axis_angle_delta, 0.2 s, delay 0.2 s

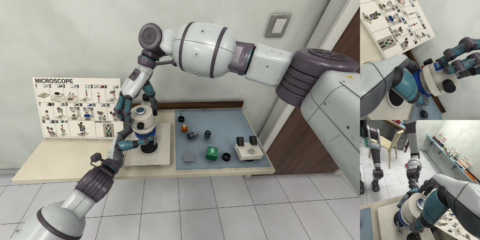R 687 120 977, 0 0 -100, -66 75 0, 96, tips 22 -1 153, 34 116 155, 9 116 155. L 681 125 868, 52 -85 -2, -84 -52 16, 86, tips 20 -11 156, 34 -114 157, 9 -121 155. Base. Head -3 43. Camera 232 -4 1351, 73 -4 -68, -5 -100 0

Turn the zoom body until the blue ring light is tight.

right position: 0.0 0.0 0.0; gripper: 8.0; thumb: 0.0 0.9 0.0; index: 0.0 -0.9 0.0; middle: 0.1 -0.9 0.0
left position: 0.0 0.0 0.0; rotation: -0.46 0.89 -0.02 0.2; gripper: 7.1; thumb: 0.1 -0.9 0.1; index: -0.1 0.9 0.1; middle: 0.0 0.1 0.0
base: 0.0 0.0 0.0
